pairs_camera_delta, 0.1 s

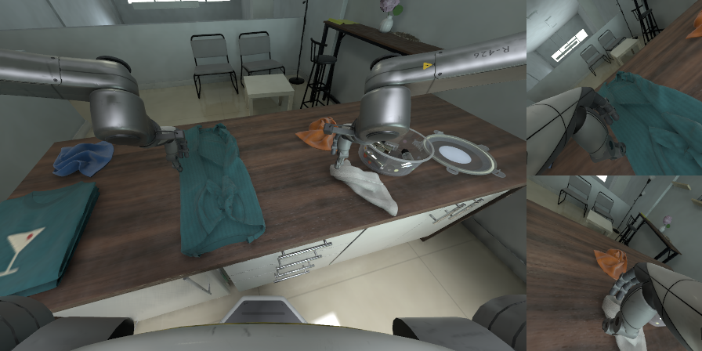R 229 -56 546, 0 65 76, 25 -73 63, 45, tips 14 20 134, 25 81 135, 6 81 135, -11 82 131. L -250 -46 538, 0 66 75, 13 75 -65, 42, tips 14 -21 134, 25 -80 136, 7 -80 135, -11 -81 131. Base. Head 0 49. Camera 1378, 0 -66 -75

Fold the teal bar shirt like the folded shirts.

R: position x=-1 y=+0 z=+0 rotation rx=+0.0 ry=+0.1 rz=-0.1 grip=+1 thumb thumb_x=+0 thumb_y=+0 thumb_z=+0 | L: position x=-1 y=+0 z=+0 rotation rx=+0.0 ry=+0.1 rz=-0.1 thumb thumb_x=+0 thumb_y=+1 thumb_z=+0 index index_x=+0 index_y=+0 index_z=+0 middle middle_x=+0 middle_y=+0 middle_z=+0 ring ring_x=+0 ring_y=+0 ring_z=+0 | base forward=-1 left=+6 turn_left=+5.1 | head pan=+0.1 tilt=+0.0
